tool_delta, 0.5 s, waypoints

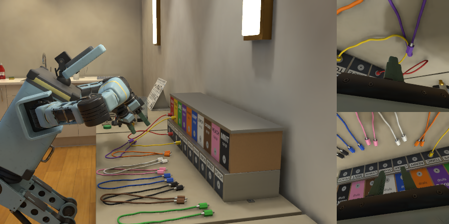R -103 335 1522, 56 82 13, -21 0 98, 38. L -201 463 1853, 38 86 34, -67 0 75, 0. Base. Camera 557, 0 19 98, 100 1 0

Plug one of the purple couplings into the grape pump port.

R500500500 L507539478495487491538 B500500500
